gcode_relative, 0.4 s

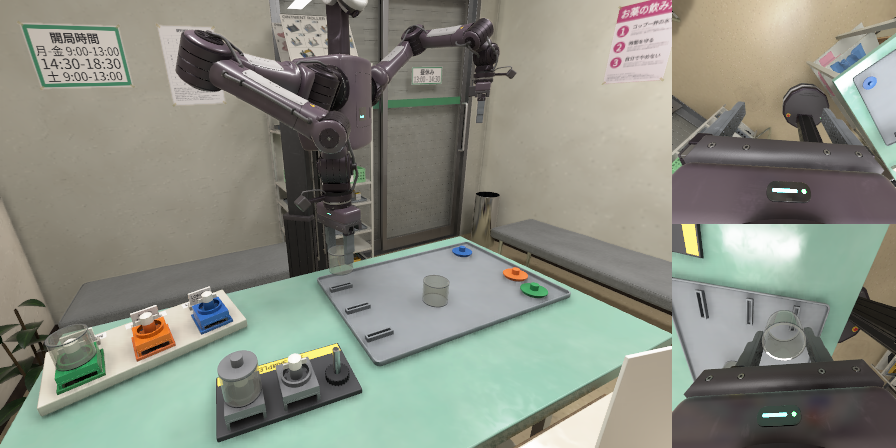R 199 -418 117, 1 0 -100, -85 53 0, 56. L 483 284 376, 0 0 -100, 0 -100 0, 110. Base. Camera 465 -1060 452, -37 86 -35, 93 38 -5

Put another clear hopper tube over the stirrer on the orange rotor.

T1 G91 G1 X-65.6 Y-70.0 Z13.2 A0.0 B0.0 C0.0 S46.5
T2 G91 G1 X-0.3 Y0.0 Z0.1
